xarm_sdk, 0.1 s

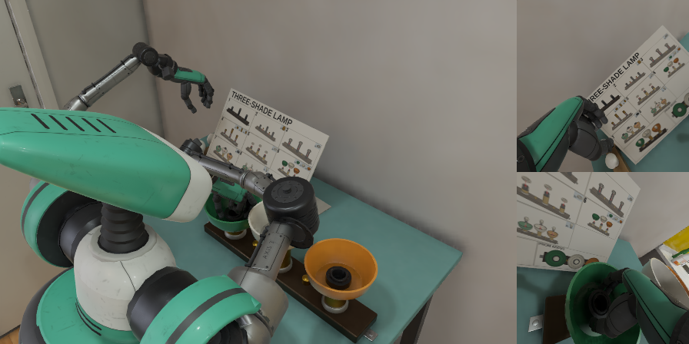R 417 158 96, 0 0 -100, 78 -62 0, 50, tips 15 13 125, 24 78 126, 6 78 126, -10 43 56, -22 42 51. L 539 429 273, 15 -3 -99, -96 25 -15, 27, tips 15 -25 125, 21 -68 125, 4 -67 125, -13 -68 122, -27 -71 109. Base. Camera -137 -504 823, 57 59 -57, 71 -70 -1
right.set_servo_cartesian([416.6, 158.2, 96.0, -180.0, -0.1, 51.7])
right.set_gripper_position(441)
right.move_thumb(15.1, 13.3, 124.6)
right.move_index(24.0, 78.2, 125.7)
right.move_middle(6.0, 78.0, 125.9)
right.move_ring(-10.3, 43.1, 55.6)
right.move_little(-22.1, 42.2, 50.7)
left.set_servo_cartesian([538.6, 429.4, 272.6, -171.5, 0.5, -104.8])
left.set_gripper_position(241)
left.move_thumb(15.2, -25.4, 124.5)
left.move_index(20.8, -67.9, 125.4)
left.move_middle(4.0, -67.4, 125.2)
left.move_ring(-12.6, -68.3, 121.8)
left.move_little(-27.3, -70.7, 109.1)
base.move(0.0, 0.0, 0.0)

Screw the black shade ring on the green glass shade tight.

right.set_servo_cartesian([416.3, 158.9, 96.6, -180.0, -0.1, 58.4])
right.set_gripper_position(461)
right.move_thumb(15.1, 11.5, 124.6)
right.move_index(24.0, 79.7, 125.7)
right.move_middle(6.0, 79.5, 125.8)
right.move_ring(-10.5, 42.9, 55.6)
right.move_little(-21.7, 42.2, 50.8)
left.set_servo_cartesian([538.5, 429.6, 272.7, -171.5, 0.4, -104.8])
left.set_gripper_position(240)
left.move_thumb(15.3, -25.3, 124.4)
left.move_index(20.8, -68.6, 125.4)
left.move_middle(3.5, -67.5, 125.4)
left.move_ring(-12.6, -68.9, 121.6)
left.move_little(-27.3, -70.5, 109.1)
